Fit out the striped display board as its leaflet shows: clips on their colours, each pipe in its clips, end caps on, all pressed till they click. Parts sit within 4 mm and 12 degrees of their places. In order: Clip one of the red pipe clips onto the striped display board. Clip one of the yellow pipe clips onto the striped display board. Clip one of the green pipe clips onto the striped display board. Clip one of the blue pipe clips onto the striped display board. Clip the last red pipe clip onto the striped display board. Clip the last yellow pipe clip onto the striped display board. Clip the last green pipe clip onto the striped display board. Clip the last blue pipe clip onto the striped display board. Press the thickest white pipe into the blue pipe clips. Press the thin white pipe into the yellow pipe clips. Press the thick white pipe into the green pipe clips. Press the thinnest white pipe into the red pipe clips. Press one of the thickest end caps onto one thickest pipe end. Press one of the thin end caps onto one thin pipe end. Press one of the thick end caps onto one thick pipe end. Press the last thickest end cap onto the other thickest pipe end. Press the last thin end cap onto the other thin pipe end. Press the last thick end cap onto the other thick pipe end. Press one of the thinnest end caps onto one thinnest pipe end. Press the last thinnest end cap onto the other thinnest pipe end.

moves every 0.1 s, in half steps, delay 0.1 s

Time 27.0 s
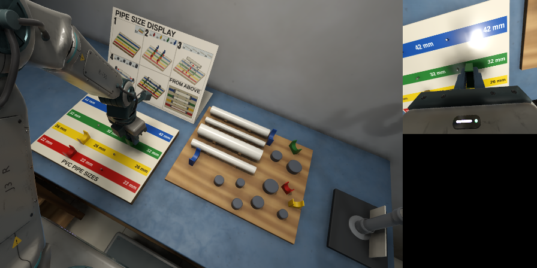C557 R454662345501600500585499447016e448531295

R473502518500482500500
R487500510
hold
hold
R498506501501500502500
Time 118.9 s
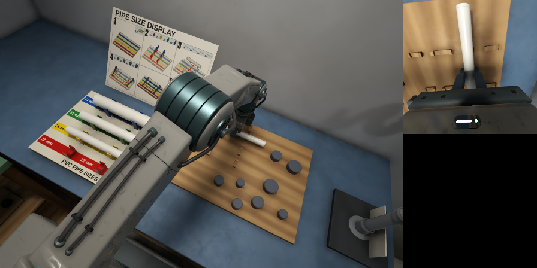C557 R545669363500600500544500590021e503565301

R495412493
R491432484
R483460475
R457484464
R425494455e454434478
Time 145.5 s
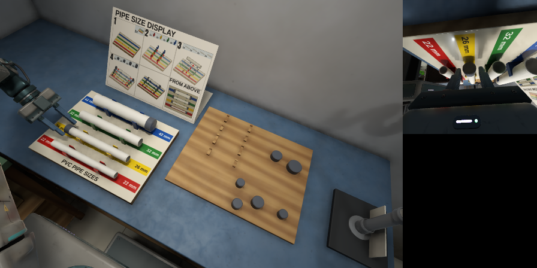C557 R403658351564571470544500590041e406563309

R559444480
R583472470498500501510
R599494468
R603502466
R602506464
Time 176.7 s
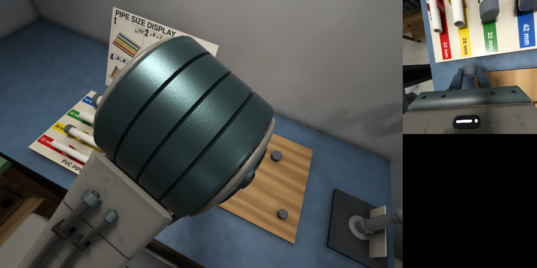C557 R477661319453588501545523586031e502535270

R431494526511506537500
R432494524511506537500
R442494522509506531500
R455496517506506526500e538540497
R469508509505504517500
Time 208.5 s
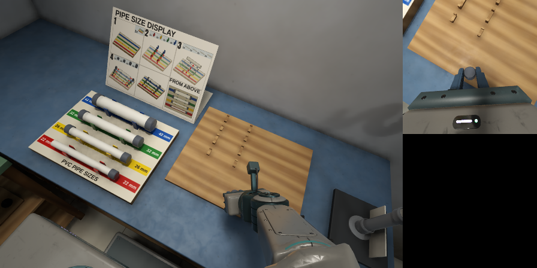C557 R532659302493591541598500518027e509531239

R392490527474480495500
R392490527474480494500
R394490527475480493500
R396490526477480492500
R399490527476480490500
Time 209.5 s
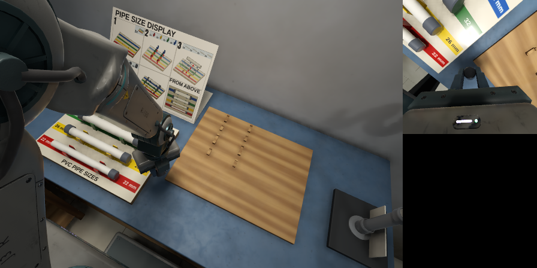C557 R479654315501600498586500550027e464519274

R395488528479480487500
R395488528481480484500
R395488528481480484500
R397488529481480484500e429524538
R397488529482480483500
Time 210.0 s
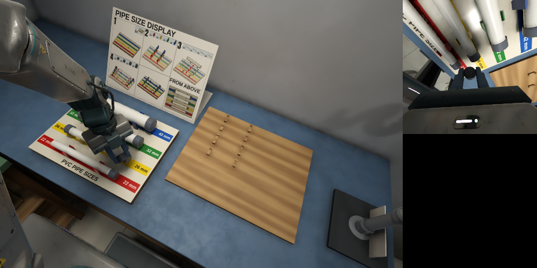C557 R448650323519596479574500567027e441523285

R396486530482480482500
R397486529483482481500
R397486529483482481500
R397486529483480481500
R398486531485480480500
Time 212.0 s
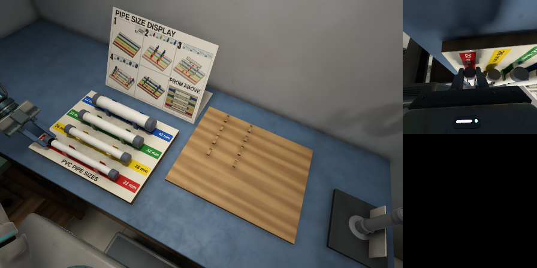C557 R391664340564571470543500590027e398566306

R510498494
R507500497
R509500496
R515500494
R518500492
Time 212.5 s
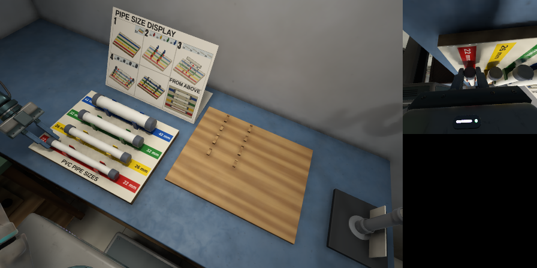C557 R394664338564571470543500590027e400564306

R518500492
R518500491
hold
R507500497
R502500499
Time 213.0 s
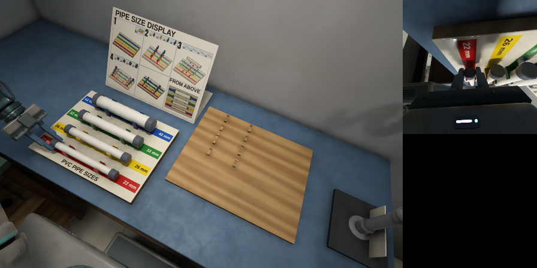C557 R396664337563571470543500590027e401562306

R496500502
R494500502
hold
hold
R500500500
hold
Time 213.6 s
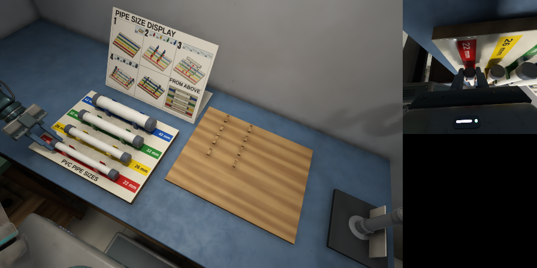C557 R397664337563571469543500590027e401562306

hold
hold
R500500500500500500510
hold
hold
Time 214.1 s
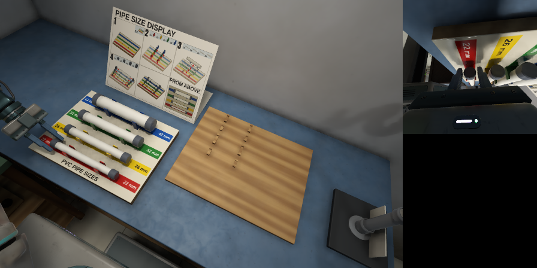C557 R396664337563571470543500590037e401562306

R500500500
R500492500
R496470502
R492446497501500502500
R487424484503500507500
R483410468505500513500
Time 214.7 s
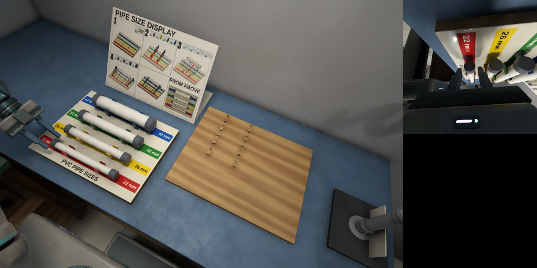C557 R395656337563572470543500590037e403554302

R478408457507500517500
R475414454509500518540
R473420455509502518540
R477430460506502515540
R483450470505500511537
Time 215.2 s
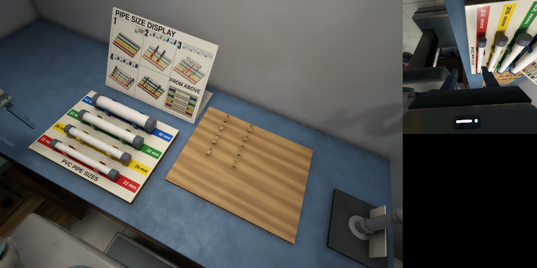C557 R389633326550583476543500590082e411533287

R491470482502500506500
hold
R499496498
hold
R500500500
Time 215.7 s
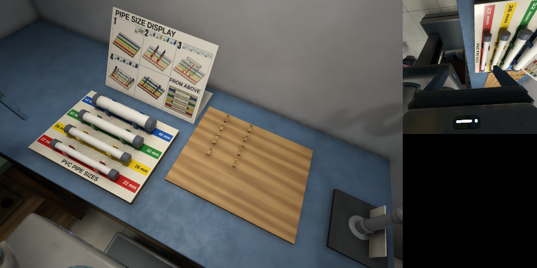C557 R387627322547585477543500590110e413530284

R500500500501500502500
hold
R502500499500500500500
hold
hold
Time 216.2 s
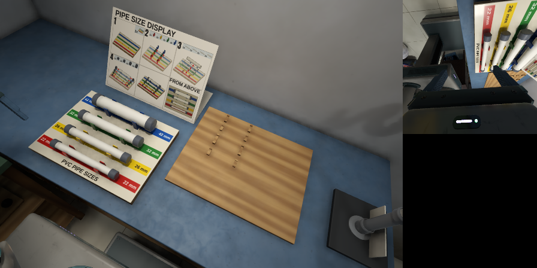C557 R387627322547585477543500590110e413530284

hold
hold
hold
hold
hold
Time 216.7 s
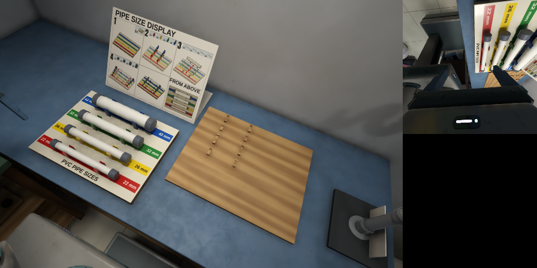C557 R387627322547585478543500590110e413530284

hold
hold
hold
hold
hold
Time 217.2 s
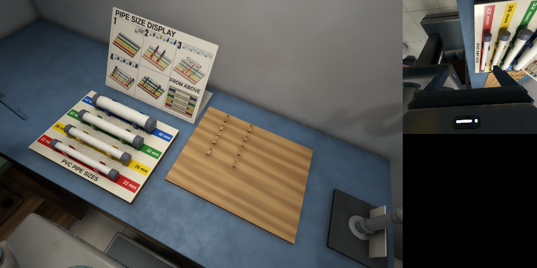C557 R387627322547585478543500590110e413530284

done
